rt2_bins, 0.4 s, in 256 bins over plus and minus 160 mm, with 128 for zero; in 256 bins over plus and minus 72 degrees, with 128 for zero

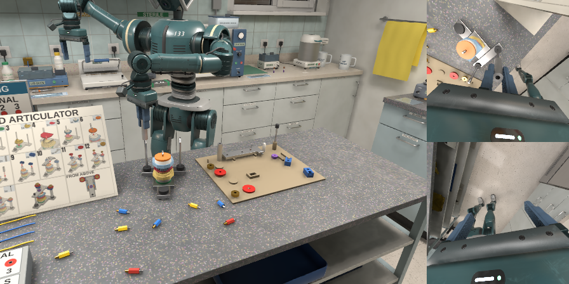R 375 -300 341, 0 0 -100, 0 -100 0, 110. L 579 174 201, -1 0 -100, -36 -93 0, 18. Base. Camera 1385 765 600, -84 -35 -43, -40 92 3

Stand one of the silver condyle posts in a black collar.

0 128 128 128 128 128 128 0 128 128 121 128 128 128 255 128 128 128
